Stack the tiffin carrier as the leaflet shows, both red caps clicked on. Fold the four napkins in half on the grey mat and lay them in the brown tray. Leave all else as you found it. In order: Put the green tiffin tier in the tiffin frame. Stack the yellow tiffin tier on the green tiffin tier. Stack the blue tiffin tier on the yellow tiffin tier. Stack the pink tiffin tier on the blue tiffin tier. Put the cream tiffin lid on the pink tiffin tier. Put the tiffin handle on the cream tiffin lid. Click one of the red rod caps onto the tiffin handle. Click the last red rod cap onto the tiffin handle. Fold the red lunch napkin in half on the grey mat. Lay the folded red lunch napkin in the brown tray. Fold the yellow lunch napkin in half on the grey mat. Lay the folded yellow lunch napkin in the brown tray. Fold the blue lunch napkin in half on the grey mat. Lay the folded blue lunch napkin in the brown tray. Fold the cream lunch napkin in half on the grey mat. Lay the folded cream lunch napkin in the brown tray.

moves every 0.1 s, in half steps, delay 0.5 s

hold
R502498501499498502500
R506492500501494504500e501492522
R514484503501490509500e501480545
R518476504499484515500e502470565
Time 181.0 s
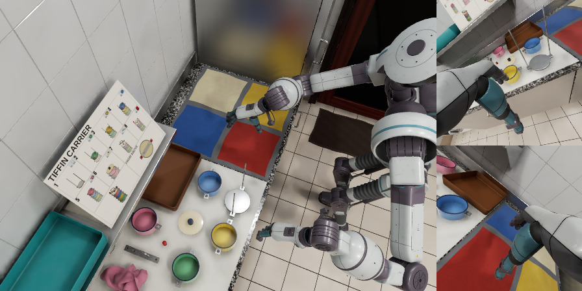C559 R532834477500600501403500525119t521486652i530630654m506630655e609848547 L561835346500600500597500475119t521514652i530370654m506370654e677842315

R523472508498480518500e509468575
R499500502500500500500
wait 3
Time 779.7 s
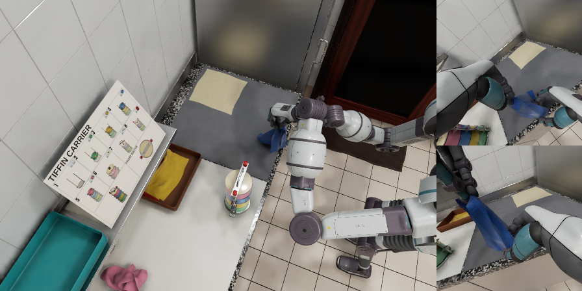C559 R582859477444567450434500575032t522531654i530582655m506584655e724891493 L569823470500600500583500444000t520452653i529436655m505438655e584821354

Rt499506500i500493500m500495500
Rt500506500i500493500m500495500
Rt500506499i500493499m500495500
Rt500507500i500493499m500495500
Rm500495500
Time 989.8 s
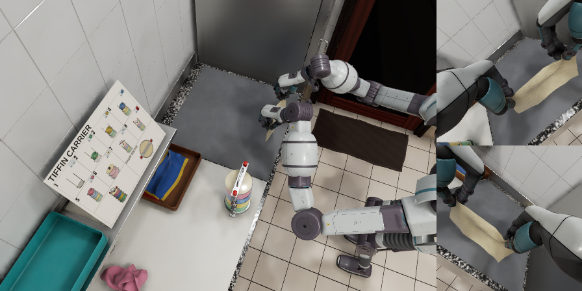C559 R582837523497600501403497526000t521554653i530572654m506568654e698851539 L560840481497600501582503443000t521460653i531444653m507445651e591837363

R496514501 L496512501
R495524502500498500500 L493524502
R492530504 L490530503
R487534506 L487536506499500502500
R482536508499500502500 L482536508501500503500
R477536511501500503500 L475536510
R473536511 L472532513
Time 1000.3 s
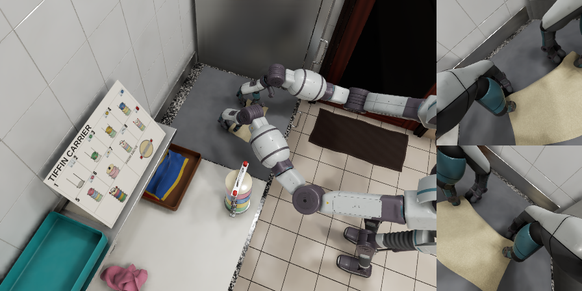C559 R542874543499600500403499524027t521535653i530582655m506583654e677850526 L519876502501600500583499444027t521465653i530418655m506418654e594834387

R503508499i500495500 L503510497t500495500i500505500
R504510499t500505500i500494500m500495500 L503510497t500495500i500506500m500505500
R504510499t500505500i500494500m500495500 L504510495t500495500i500506500m500505500
R504510499t501505500i500494500m500495500 L504510495t500495500i500506500
R504510499t500505500i500494500m500495500 L506510496t500495500i500507499m500505500
R504510499t500506500i500494500m500495500 L506512496t500495500i500509499m500505500
R504510499t500506500i500494500m500495500 L506510496t500494500i500509499m500505500
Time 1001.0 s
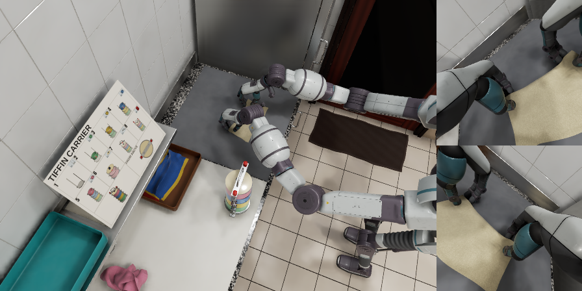C559 R543873542499600500403500524020t521538653i530577655m506578654e677850526 L519876502501600499583498444019t521461653i530422655m506423654e594834387

Rt500506500i500493500m500495500 L504510495t501494500i500509499m500505500
Rt501507499i500493499m500495500 Lt500494500i500510499m500505500
R499510502t501508499m500495500 Lt500494499i500510498m500506499
Rt501508499m500494500 L501512498t500492499m500506499
Rt501505498m500499499 Lt501496499m500504499
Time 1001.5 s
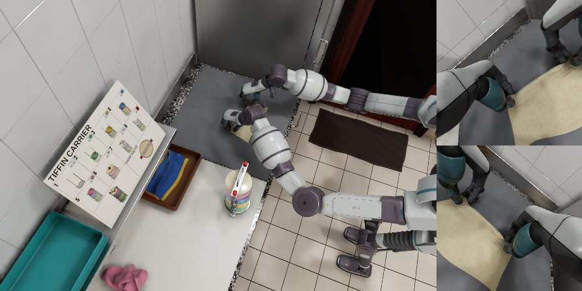C559 R544873542499600500403499524005t521544654i530568655m506571655e679851527 L520876501501600500583499444007t521455654i530427656m506430655e594835385

Rt501514496i499490497m500496498 L499510497t502487496i498512496m501504498
Rt502523492i499484494m500493496 Lt503477492i498518494m501507496
Rt503530489i498480492m501491496 Lt504471489i498522492m501510495
hold
hold
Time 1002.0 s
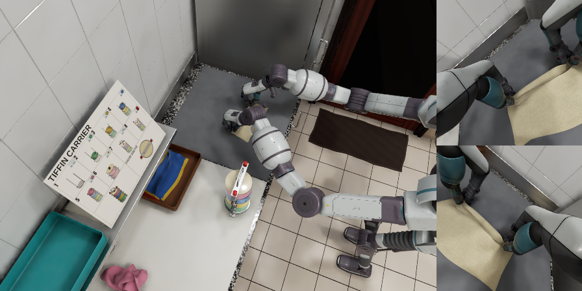C559 R544873542499600500403499524000t521546655i530565656m506564655e679851527 L521876501501600500583499444000t520452655i531433656m505434656e595836385

Ri495484493
hold
hold
hold
R502510505
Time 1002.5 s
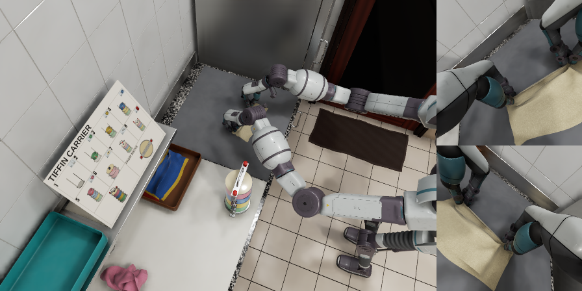C559 R544873542499600500403499524000t521548654i533560654m506562654e679851527 L521876500501600499583499444000t520451654i533437655m506435655e595836385

hold
hold
hold
hold
R502508505501500498500 L499506497
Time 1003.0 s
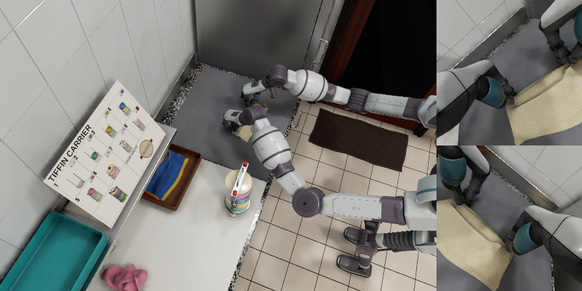C559 R544873541499600500403499524000t517548654i526562654m506563654e679851526 L521876501501600499583499444000t520451654i534437655m506435655e595836385

R501502503 L501502498
R501496503501498496500 L503496499501500503500
R502488501 L504488499501502503500
R503480499501498498500 L508480496
R505476498 L508476494m501508496
R507474498 L508476494500502500500
R504476499 L508476496
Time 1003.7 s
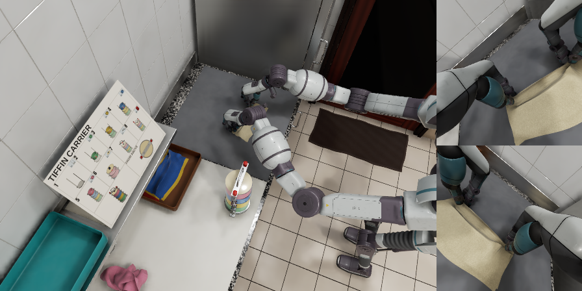C559 R544873541499600500403499524000t518548654i526562654m506563654e679851527 L521876501501600499583499444000t520451654i534437655m506435655e595836385

R504478499 L508478496
R504482499 L508482496
R504486499 L506486496
R502490501 L503490497500502500500
R500496500 L501496498
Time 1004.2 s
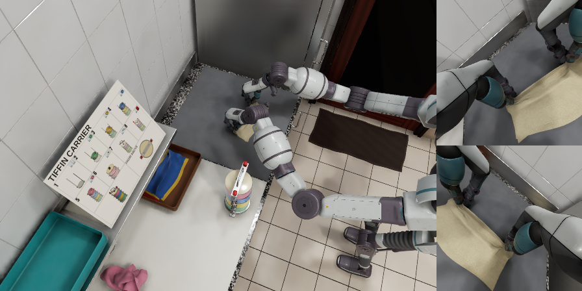C559 R545869541501600500403501522000t518548654i526562654m506563654e678849528 L523871500500600500582500443000t519451654i533438655m506435655e594836383

R500500500
hold
hold
R503494499 L503492499
R503484497500498500500 L503484497
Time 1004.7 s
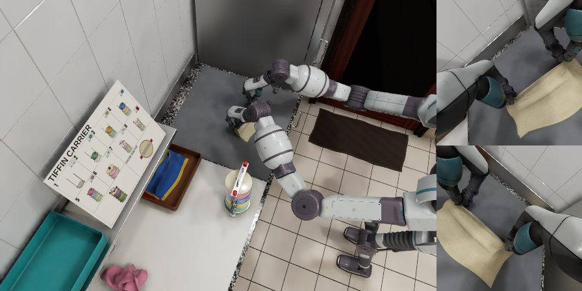C559 R546864541501600500403500522000t518548654i526562654m506563654e678848529 L525867499500600500582500442000t520451654i533438655m506435655e593835381

R504470495501498503500 L506470496501500503500
R506462496501498503500 L511462493501502503500
R506454494501496503500 L513454492
R507446492501496503500 L513448492501502503500e488482487
R508444490501496503500 L513446492501502503500
